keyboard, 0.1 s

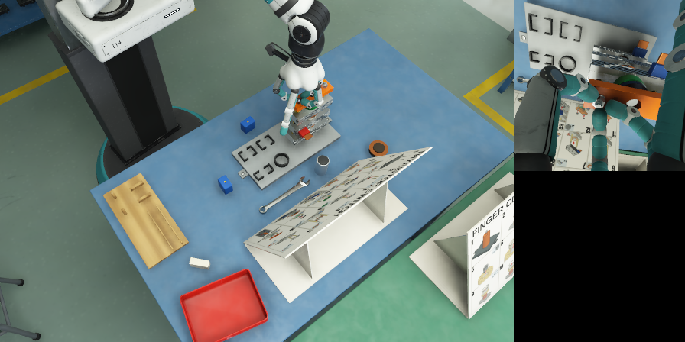R 106 830 675, 0 100 0, 100 0 -7, 16, tips 0 -16 133, 108 -35 134, 9 13 132, -9 14 133, -107 -35 134. Base. Camera 1025, 0 87 49, 100 0 0

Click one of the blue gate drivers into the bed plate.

> index 1 0 -1
